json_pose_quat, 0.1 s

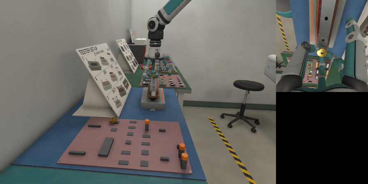R 640 -161 106, 0 0 -100, 88 -48 0, 24, tips 0 -20 146, 94 -31 143, 12 16 146, -11 16 146, -93 -30 144. Camera 358 720 322, 37 -87 -32, -92 -40 2
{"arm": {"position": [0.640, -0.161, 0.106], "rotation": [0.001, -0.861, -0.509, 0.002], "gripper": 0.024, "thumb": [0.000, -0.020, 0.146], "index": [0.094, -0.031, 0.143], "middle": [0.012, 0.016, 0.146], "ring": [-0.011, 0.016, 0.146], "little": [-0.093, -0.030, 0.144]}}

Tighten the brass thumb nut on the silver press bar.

{"arm": {"position": [0.640, -0.160, 0.107], "rotation": [-0.001, -0.955, -0.298, 0.001], "gripper": 0.009, "thumb": [0.000, -0.014, 0.143], "index": [0.092, -0.030, 0.144], "middle": [0.007, 0.011, 0.143], "ring": [-0.007, 0.010, 0.143]}}
